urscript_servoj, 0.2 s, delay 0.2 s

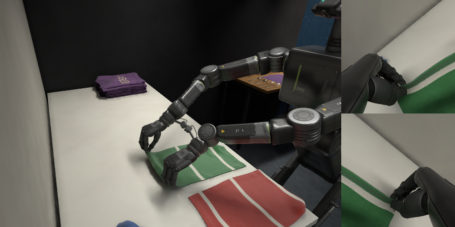R joints 68 39 -84 66 32 -33 58, 686 -280 849, 28 -1 -96, 96 -1 28, 0, tips 15 38 125, 21 51 126, 4 52 126, -13 47 122, -28 49 110. L joints 72 -11 -93 33 26 -46 75, 688 -72 848, 27 0 -96, -96 0 -27, 1, tips 17 -36 125, 22 -52 126, 3 -52 126, -13 -47 122, -28 -49 109. Torso joints 319. Base. Camera 996 490 1442, -43 -78 -45, -88 47 2
servoj([1.1887, 0.6743, -1.4747, 1.1532, 0.5519, -0.5836, 1.0191]) # right
rq_move(255) # right
set_thumb([0.015, 0.038, 0.125]) # right
set_index([0.021, 0.051, 0.126]) # right
set_middle([0.004, 0.052, 0.126]) # right
set_ring([-0.013, 0.047, 0.122]) # right
set_little([-0.028, 0.049, 0.110]) # right
servoj([1.2572, -0.1878, -1.6262, 0.5825, 0.4500, -0.7978, 1.3065]) # left
rq_move(254) # left
set_thumb([0.017, -0.036, 0.125]) # left
set_index([0.022, -0.052, 0.126]) # left
set_middle([0.003, -0.052, 0.126]) # left
set_ring([-0.013, -0.047, 0.122]) # left
set_little([-0.028, -0.049, 0.109]) # left
set_torso([0.319])
set_base([0.000, 0.000, 0.0000])

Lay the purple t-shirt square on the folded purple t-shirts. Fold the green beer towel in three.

servoj([1.2045, 0.7833, -1.4599, 1.3690, 0.5295, -0.6942, 1.0648]) # right
set_thumb([0.020, 0.074, 0.105]) # right
set_index([0.019, 0.030, 0.116]) # right
set_middle([0.005, 0.042, 0.120]) # right
set_ring([-0.013, 0.046, 0.122]) # right
set_little([-0.027, 0.050, 0.110]) # right
servoj([1.3146, -0.0493, -1.6573, 0.9252, 0.4406, -0.9793, 1.4062]) # left
rq_move(255) # left
set_thumb([0.020, -0.072, 0.107]) # left
set_index([0.019, -0.030, 0.116]) # left
set_middle([0.005, -0.042, 0.120]) # left
set_base([0.000, 0.000, 0.0001])
